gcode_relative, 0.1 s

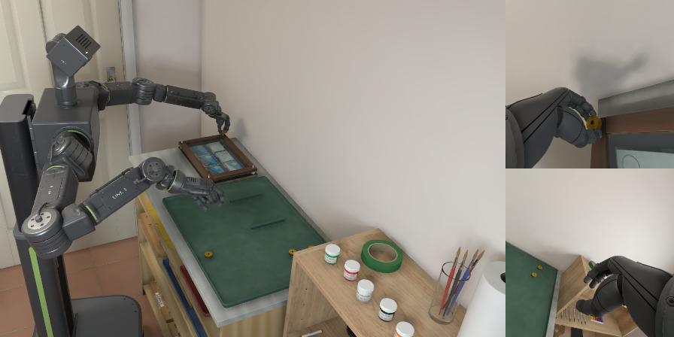R 462 -389 1158, 42 -4 -91, 91 -8 42, 29, tips 13 19 105, 20 60 105, 5 60 105, -8 34 55, -18 32 50. L 631 537 900, 0 0 -100, -69 -72 0, 18, tips 13 -23 104, 19 -55 105, 6 -54 105, -9 -36 47, -18 -35 43. Base. Camera 305 -1551 2000, 19 83 -52, 98 -19 6

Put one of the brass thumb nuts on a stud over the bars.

T1 G91 G1 X0.0 Y0.0 Z0.0 A0.0 B0.0 C0.0 S29.3
T2 G91 G1 X-0.7 Y-0.8 Z-2.1 A0.0 B0.0 C0.0 S3.6
